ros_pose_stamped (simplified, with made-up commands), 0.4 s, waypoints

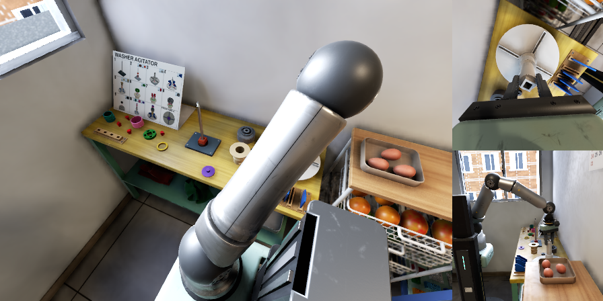R -83 -523 169, 0 0 -100, -50 87 0, 35. Camera -37 80 712, 25 -58 -77, -92 -40 0
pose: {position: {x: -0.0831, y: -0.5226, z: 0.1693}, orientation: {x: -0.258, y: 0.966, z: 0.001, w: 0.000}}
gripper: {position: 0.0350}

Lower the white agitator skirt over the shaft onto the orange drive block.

pose: {position: {x: -0.0306, y: -0.5121, z: 0.2688}, orientation: {x: -0.266, y: 0.964, z: 0.001, w: 0.001}}
gripper: {position: 0.0249}
